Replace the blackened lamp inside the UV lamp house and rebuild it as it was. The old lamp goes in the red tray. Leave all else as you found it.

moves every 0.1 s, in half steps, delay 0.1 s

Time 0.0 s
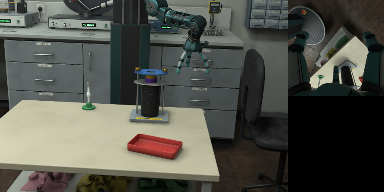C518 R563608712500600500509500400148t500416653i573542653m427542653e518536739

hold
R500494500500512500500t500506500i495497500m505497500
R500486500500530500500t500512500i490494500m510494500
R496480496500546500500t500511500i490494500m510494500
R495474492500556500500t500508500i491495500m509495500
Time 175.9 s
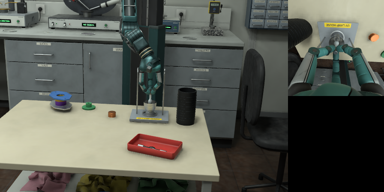C518 R511620649505600500416504554005t500489651i508505651m490506650e486566723

R498514505t500512493i484491490m516491490
R498502505t500500501i499500500m501500500
R500500504t500499500i501500500m499500500
Rt500499500i501500500m499500500
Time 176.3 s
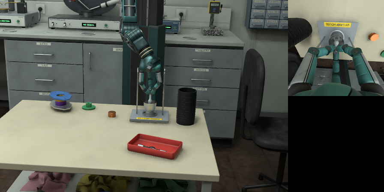C518 R511619649505600501416504554007t500487652i509505651m490506651e486566723

Rt500499499i501501499m499500499
Rt500498499i501501499m499501499
Rt500491500i509505500m492504500
Rt500490500i509505501m492504501
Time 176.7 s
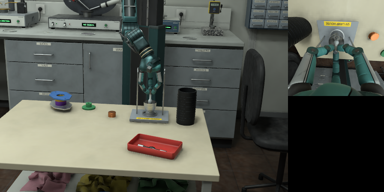C518 R511619650505600502416503554011t500485651i511506651m488507651e486566723

Rt500497501i504503502m497502502
R500480500t500496501i505503501m495503501
R499452498t500492501i509505501m491505501
R500446491t500490500i509505500m491505500
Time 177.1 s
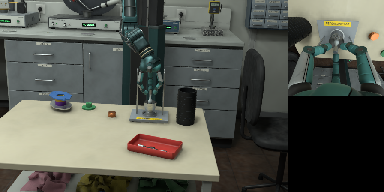C518 R511618650505600502416503554027t500477652i519511652m481511652e486566723

R498460480
R496480452m497502500
R491492418
R474500400501500502500
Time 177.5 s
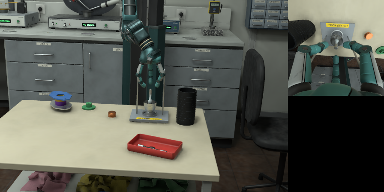C518 R511610645505600502416503554047t500468652i527516652m473516652e486563718

R453500403499500503500
R426502424
R404506450497500502500
R401524491
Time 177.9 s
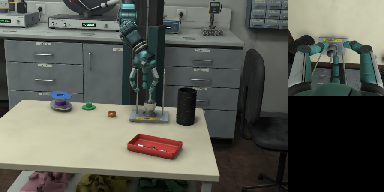C518 R502610625503600502416502554048t500467652i528516652m472516652e483546700

R411542529
R427560559499500503500
R442564573
R451566580499500503500
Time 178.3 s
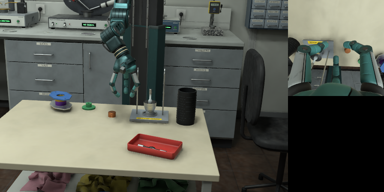C518 R483618629503600501416502554048t500467652i528516652m472516652e474550703

R452566582499500503500
R454562574
R460554563
R474534540
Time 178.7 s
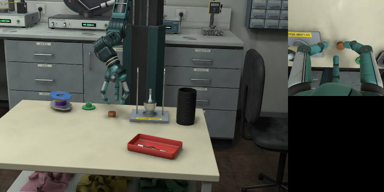C518 R472631645501600500416501554048t500467652i528516652m472516652e471563718

R489514517501500502500
hold
hold
R502524499
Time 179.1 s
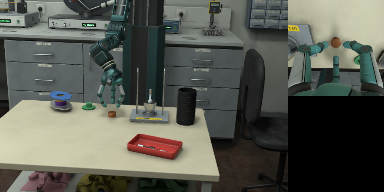C518 R469636651500600500416500554048t500467652i528516652m472516652e470565723

R502548499
R500556500
R499548498498500501500
R500530500
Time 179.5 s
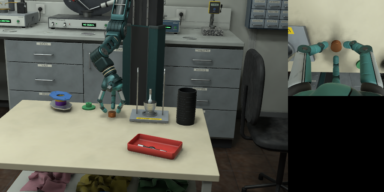C518 R469643651500600501416500554048t500467652i528516652m472516652e469564720

hold
hold
hold
Rt500502500i498499500m502499500
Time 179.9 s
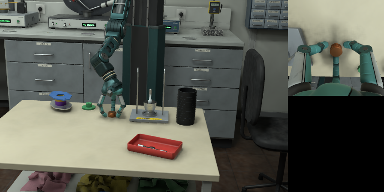C518 R469647650500600500416500554048t500467652i528516652m472516652e469562718

R500502500t500504500i496497500m504498500
Rt500504500
Rt500504500i496497500m504498500
Rt500504500i496497500m504498500
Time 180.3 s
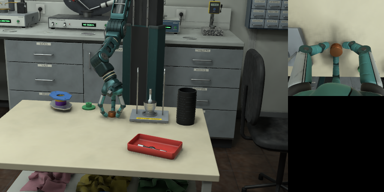C518 R469647651500600500416500554041t500471652i525514652m475514652e469562718

Rt500504500i496497500m504498500
Rt500504500i496497500m504498500
Rt500504500i496497500m504498500
Rt500504500i498499500m500500499
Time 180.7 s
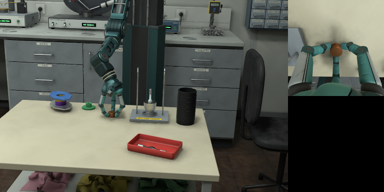C518 R469647651500600500416500554031t500476652i520512653m479512653e469562718

Rt500504501i500500499m499500500
Rt500508497i488493494m512493495
Rt500517491i476486486m525486487
R500496500t500523486i468482478m532481478
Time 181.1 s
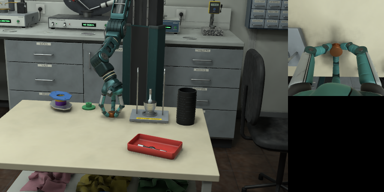C518 R469647651500600500416500554027t500479653i519511652m480512652e469562718

R499476498m531482479
R501454497
R508444493
R517442486
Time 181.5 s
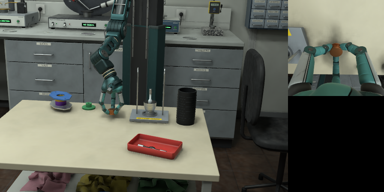C518 R469643650500600500416500554024t500480651i518510652m482511652e469564721

R533434473
R544424460
R550420454
R550418454
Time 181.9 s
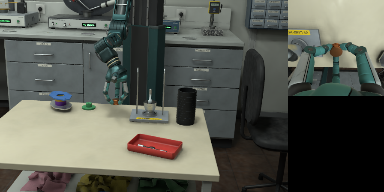C518 R475629645500600500416500554024t500480651i518510652m482511652e472563719

R550416454
R549416457
R549418457
R550420458
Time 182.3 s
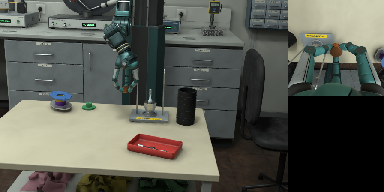C518 R486612635500600500416500554024t500480651i518510652m482511652e476557711

R556422473
R563430497
R563450536
R562472566499500498500
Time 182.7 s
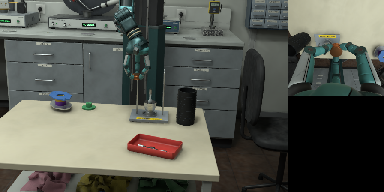C518 R497596630500600500416500554024t500480651i518510652m482511652e482552704

R554498585i469483479m531484480
R545514580i469483479m531484480
R529536557i469483479m531484480
R516550530i469484479m531484480
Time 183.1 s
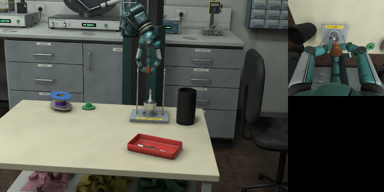C518 R509594645500600499416501554024t500480651i517510652m482511652e487561716

R506538510i469484479m531484480
Ri469484479m531484480
R500500500i469484479m531484479
Ri469484479m531484479
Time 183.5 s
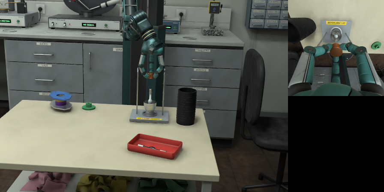C518 R511601649500600500416500554024t500480651i517510652m482511652e487565721

R500502500i469484479m531484479
R499526498i469484479m531484479
R499550498i469484479m531484479
R499558498i469484479m531484479
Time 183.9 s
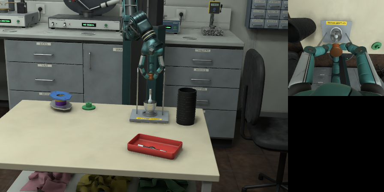C518 R511603649500600500416500554024t500480651i517510652m482511652e487565721

R499550498i469484479m531484479
R498538501i469484479m531484479
R498524501i469484479m531484479
R500512500i469484479m531485479
